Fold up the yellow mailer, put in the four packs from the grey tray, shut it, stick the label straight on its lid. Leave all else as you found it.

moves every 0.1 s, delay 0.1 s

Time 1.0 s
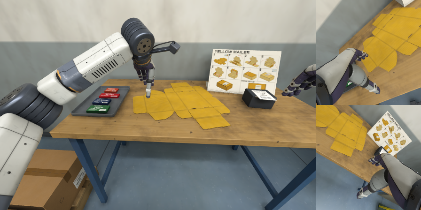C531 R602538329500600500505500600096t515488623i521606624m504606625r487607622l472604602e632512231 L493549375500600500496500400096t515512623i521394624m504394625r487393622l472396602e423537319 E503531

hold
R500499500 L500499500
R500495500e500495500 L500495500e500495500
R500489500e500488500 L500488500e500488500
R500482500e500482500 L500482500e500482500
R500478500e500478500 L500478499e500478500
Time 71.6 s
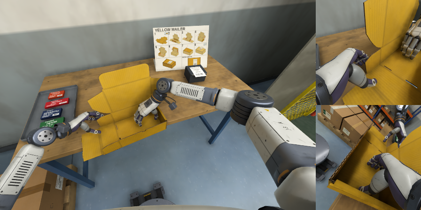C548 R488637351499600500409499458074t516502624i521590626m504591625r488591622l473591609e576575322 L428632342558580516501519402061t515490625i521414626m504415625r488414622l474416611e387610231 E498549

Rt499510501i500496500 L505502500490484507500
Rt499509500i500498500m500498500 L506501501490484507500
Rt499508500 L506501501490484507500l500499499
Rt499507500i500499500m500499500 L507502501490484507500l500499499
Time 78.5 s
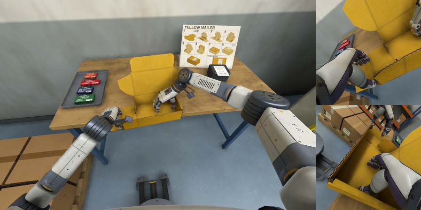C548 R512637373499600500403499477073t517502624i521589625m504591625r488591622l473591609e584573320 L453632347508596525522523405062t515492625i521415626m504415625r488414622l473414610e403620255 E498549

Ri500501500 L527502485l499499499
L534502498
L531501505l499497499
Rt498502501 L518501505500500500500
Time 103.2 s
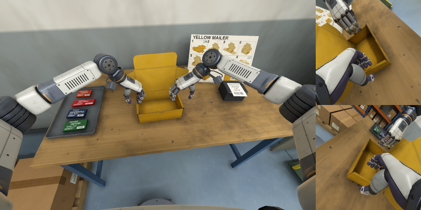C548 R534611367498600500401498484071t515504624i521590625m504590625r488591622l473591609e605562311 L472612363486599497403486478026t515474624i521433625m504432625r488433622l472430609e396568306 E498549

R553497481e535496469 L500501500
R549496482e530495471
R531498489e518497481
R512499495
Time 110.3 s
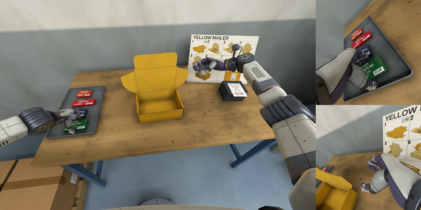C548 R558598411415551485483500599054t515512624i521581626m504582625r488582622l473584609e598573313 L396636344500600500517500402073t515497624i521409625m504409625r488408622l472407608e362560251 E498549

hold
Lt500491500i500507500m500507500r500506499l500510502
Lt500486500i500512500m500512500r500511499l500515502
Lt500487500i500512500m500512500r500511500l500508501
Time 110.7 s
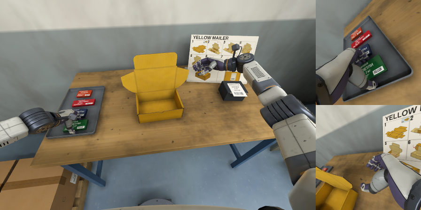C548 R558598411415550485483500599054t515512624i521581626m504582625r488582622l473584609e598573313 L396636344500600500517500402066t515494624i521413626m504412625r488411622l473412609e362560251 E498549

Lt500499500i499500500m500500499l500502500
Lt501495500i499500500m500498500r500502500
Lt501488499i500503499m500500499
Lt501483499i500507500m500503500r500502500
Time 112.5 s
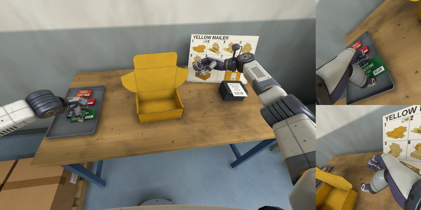C548 R558598411415550485483500599054t515512624i521581626m504582625r488582622l473584609e598573313 L415619349500600500517500402053t515486624i521418625m504418625r488418622l473421609e363560259 E498549

L554488514
L555489514
L555491514e529512547
L556494515
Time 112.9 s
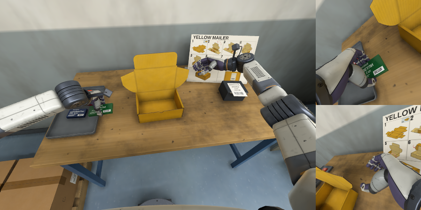C548 R558598411415551485483500599054t515512624i521581626m504582625r488582622l473584609e598573313 L436614354500600500517500402053t515486624i521418625m504418625r488418622l473421609e372568277 E498549

L555495515
L555497514
L555497513
L556498513e544505537
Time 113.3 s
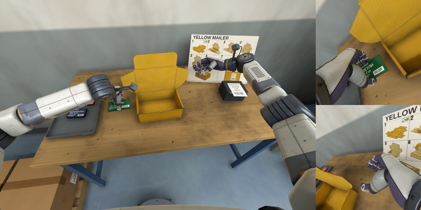C548 R558598411415551485483500599054t515512624i521581626m504582625r488582622l473584609e598573313 L458613360500600500517500402053t515486624i521418625m504418625r488418622l473421609e386572294 E498549

L555498514e546503534
L555499514e548502531
L556499514e550503527
L556499513e552501524
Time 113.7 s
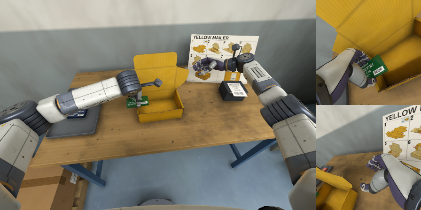C548 R558598411415551485483500599054t515512624i521581626m504582625r488582622l473584609e598573313 L480612365500600500517500402053t515486624i521418625m504418625r488418622l473421609e404574308 E498549

L555500513e552500520
L547510511e545503514
L536525508e535510506
L521542503e521519498
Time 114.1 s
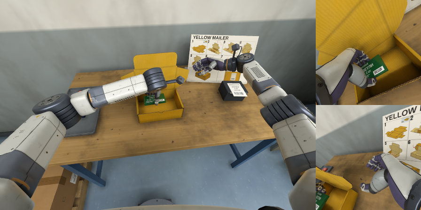C548 R558598411415550485483500599054t515512624i521581626m504582625r488582622l473584609e598573313 L500615370500600500517500402053t515486624i521418625m504418625r488418622l473421609e424575316 E498549

L509552499e510523493
L501548498
L499533498
L499517499
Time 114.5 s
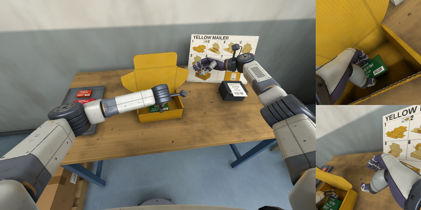C548 R558598411415551485483500599054t515512624i521581626m504582625r488582622l473584609e598573313 L504633371500600500517500402053t515486624i521418625m504418625r488418622l473421609e430583315 E498549

L500507499
hold
Lt499482497m500505499r501503499
hold
hold
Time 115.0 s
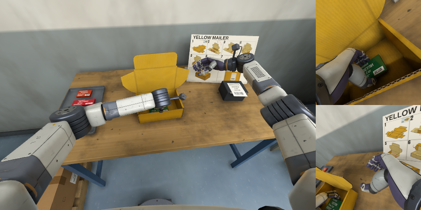C548 R558598411415550485483500599054t515512624i521581626m504582625r488582622l473584609e598573313 L504636370500600500517500402053t515486624i521418625m504418625r488418622l473421609e430585314 E498549

hold
L499499500
hold
hold
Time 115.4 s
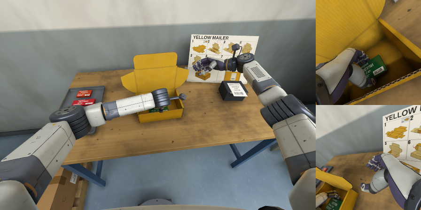C548 R558598411415550485483500599054t515512624i521581626m504582625r488582622l473584609e598573313 L503636370500600500517500402053t515486624i521419625m504418625r488418621l473421609e430585314 E498549

hold
L500500500t500487499i499506500m500503500r500502500
Lt500496500i500502500m500501500r500501500
Lt500501500i500499500m500499500r500499500l500499500
Lt500503500i500497500m500497500r500496500l500496500
Lt500506500i500495500m500495500r500494500l500493500
Lt500509500i500492500m500492500r500493500l500489499
Lt500507500i500495500m500496500r500496500
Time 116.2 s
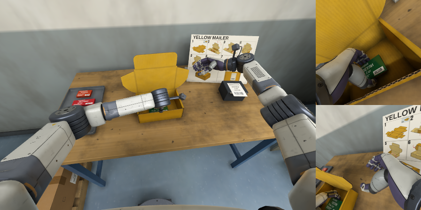C548 R558598411415550485483500599054t515512624i521581626m504582625r488582622l473584609e598573313 L503636371500600500517500402062t515491625i521414625m504414625r488413621l472416609e430585314 E498549

Lt500503500i500498500m500498500l500495499
L500495500l500499500
L500476500
L498456500
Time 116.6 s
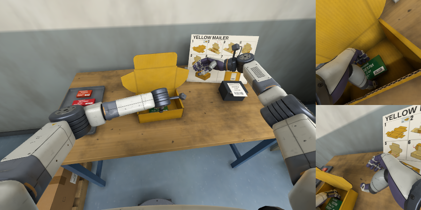C548 R558598411415550485483500599054t515512624i521581626m504582625r488582622l473584609e598573313 L503635370500600500517500402070t515496625i521410625m504410625r488410621l472408608e430585314 E498549

L494446499e492475509
L485451498t500499500r499501500l500501500e485476506
L469468496t500494500i500503500m500502500e470484498
L453486495t500499500i500501500m500501500e456493489
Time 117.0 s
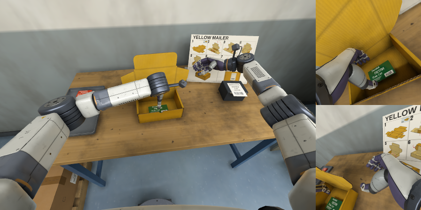C548 R558598411415550485483500599054t515512624i521581626m504582625r488582622l473584609e598573313 L500616370500600500517500402070t515495625i521411625m504410625r488411621l473410609e427577317 E498549

L444498494499501500500t500493500i500504500m500503500e449497482
L443500494499502500500t500502500i501500500m500501500l500501501e449498478
L443500493l500500501e449497474
L444501493500501500500i500499500e452495472
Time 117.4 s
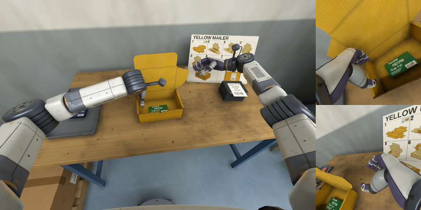C548 R558598411415550486483500599054t515512624i521581626m504582625r488582622l473584609e598573313 L478614368500600500516500401063t515492625i521413625m504413625r487411621l472410609e408575310 E498549

L444501494500502500500
L444501494
L443501495500502500500
L444503495
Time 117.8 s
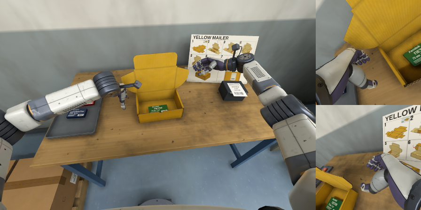C548 R558598411415550486483500599054t515512624i521581626m504582625r488582622l473584609e598573313 L456614365500600500514500401066t515494625i521413625m504413625r487411621l473412609e390573298 E498549

L443504496500502500500
L444505497e469487463
L443506497500502500500e473485464
L444507498500502500500
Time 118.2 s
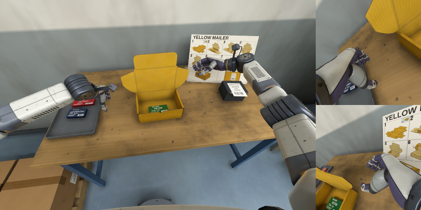C548 R558598411415550486483500599054t515512624i521581626m504582625r488582622l473584609e598573313 L434616363500600500511500401066t515494625i521413625m504413625r487411621l473412609e376569283 E498549

L443509498
L443509499500501500500
L444510500500501500500
L445510500500501500500
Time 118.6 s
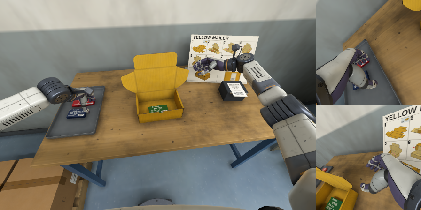C548 R558598411415550486483500599054t515512624i521581626m504582625r488582622l473584609e598573313 L411619363500600500509500400066t515494625i521413625m504413625r487411621l473412609e368565270 E498549

L444512500500501500500
L449510500
L467507500
hold
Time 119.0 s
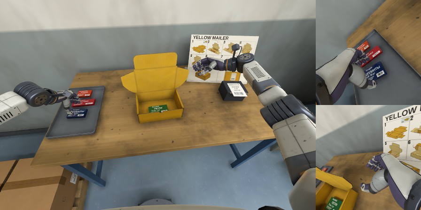C548 R558598411415550486483500599054t515512624i521581626m504582625r488582622l473584609e598573313 L391623363501600500508500400066t515494625i521413625m504413625r487411621l473412610e365562262 E498549

hold
hold
hold
hold
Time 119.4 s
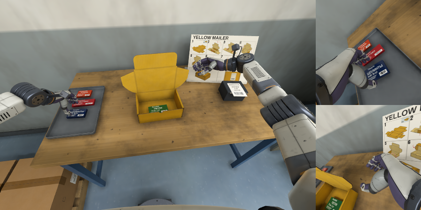C548 R558598411415550485483500599054t515512624i521581626m504582625r488582622l473584609e598573313 L389624363500600500508500400066t515494625i521413625m504413625r487411621l473412609e364562261 E498549

L500518501
L500533501
L500536500e504509508
L499523501500499501500
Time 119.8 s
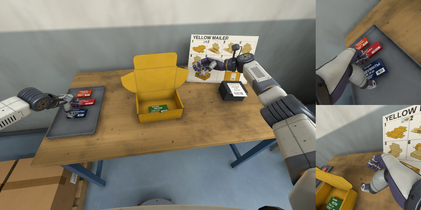C548 R558598411415550485483500599054t515512624i521581626m504582625r488582622l473584609e598573313 L389632363500600500508500400066t515494625i521413625m504413625r487411621l473412610e365564262 E498549

L500511501
hold
hold
Lt500495500i500506500m500506500r500506500l500503500
Lt500489500i500512500m500512500r500512500l500509500
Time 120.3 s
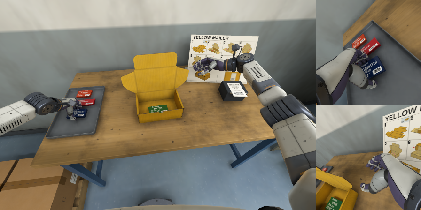C548 R558598411415550485483500599054t515512624i521581626m504582625r488582622l473584609e598573313 L389636363500600500509500400066t515494625i521413625m504413625r487411621l473412610e366565263 E498549

Lt500489500i500512500m500512500r500512500
Lt500489500i500506500m500505500r500507500
Lt500498500i500501500m500500499r501500500l499503499
Lt500490499i500503499m500501499r501500500
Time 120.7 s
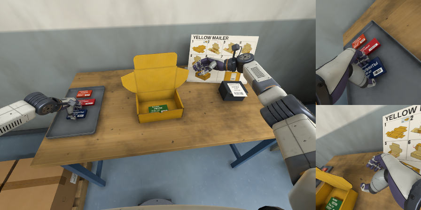C548 R558598411415550485483500599054t515512624i521581626m504582625r488582622l473584609e598573313 L389636363500600500509500400052t515488625i521421626m504421625r487421622l473422609e366565263 E498549

Lt501484498i500507499m500503499r500501500
L500500500t501482497i500508498m500504499
Lt501482497i500511499m500507499l500502500
Lr500503500
Lt500483497l500502500
hold
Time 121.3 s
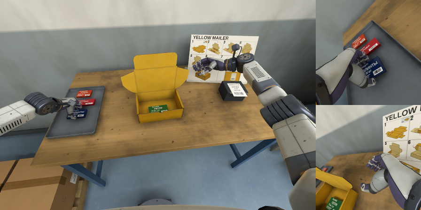C548 R558598411415550485483500599054t515512624i521581626m504582625r488582622l473584609e598573313 L389636363500600500509500400050t516487624i521422626m504421625r487421622l473425609e366565263 E498549

hold
L500492500
L502483500
L511469500
L523461499
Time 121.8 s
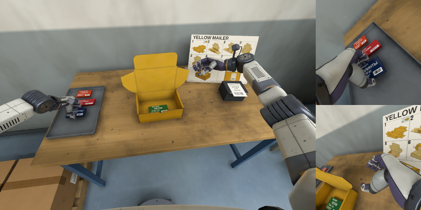C548 R558598411415550485483500599054t515512624i521581626m504582625r488582622l473584609e598573313 L390632363500600500509500400050t516487624i521422626m504422625r487422622l472426609e365564263 E498549

L537464500
L548476500500499500500
L555484500
L556487500500498499500e511507525
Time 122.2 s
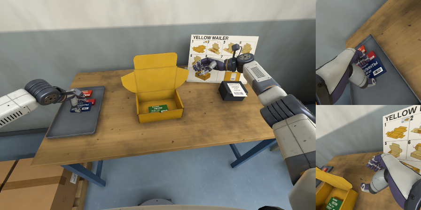C548 R558598411415550485483500599054t515512624i521581626m504582625r488582622l473584609e598573313 L405620363500600500510500400050t516487624i521422626m504422625r487422622l472426609e366563265 E498549

L557488500e514507529
L557489500500498500500e517509532
L557490501t499482497e521510535
L557492503499498500500e525510538
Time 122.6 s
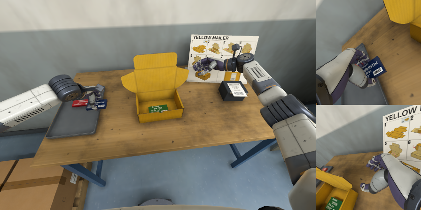C548 R558598411415550485483500599054t515512624i521581626m504582625r488582622l473584609e598573313 L427615363500600500512500401050t516487624i521422626m504422625r487422622l472426609e371566276 E498549

L557493504e529509539
L557495504500498500500e532510538
L557496505e536509538
L556498506500499500500e539510536
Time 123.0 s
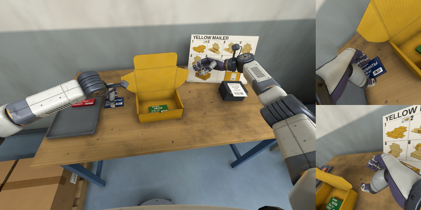C548 R558598411415550485483500599054t515512624i521581626m504582625r488582622l473584609e598573313 L450613364500600500514500401050t515487624i521422626m504422625r487422622l472426609e382570291 E498549

L557498507500499500500e543506536
L557499507500499500500
L557499507500499500500
L557500507500499500500
